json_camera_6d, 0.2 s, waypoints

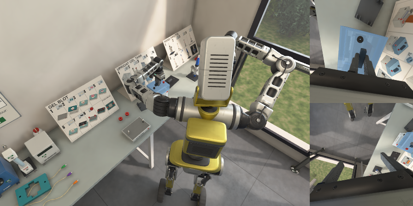R 392 -202 1144, 0 66 75, -98 -15 14, 110. L 22 -153 1483, 0 66 75, -67 -56 49, 15. Base. Camera 1163, 0 -66 -75
{"right": {"position": [0.392, -0.202, 1.144], "rotation": [-0.205, 0.737, -0.644, -0.979, -0.154, 0.136], "gripper": 0.110}, "left": {"position": [0.022, -0.153, 1.483], "rotation": [-0.746, 0.501, -0.438, -0.666, -0.564, 0.489], "gripper": 0.015}, "base": [0.000, 0.000, 0.000]}

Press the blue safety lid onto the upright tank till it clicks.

{"right": {"position": [0.392, -0.202, 1.144], "rotation": [-0.205, 0.737, -0.644, -0.979, -0.154, 0.136], "gripper": 0.110}, "left": {"position": [0.022, -0.146, 1.492], "rotation": [-0.746, 0.504, -0.435, -0.666, -0.564, 0.488], "gripper": 0.000}, "base": [0.000, 0.000, 0.000]}
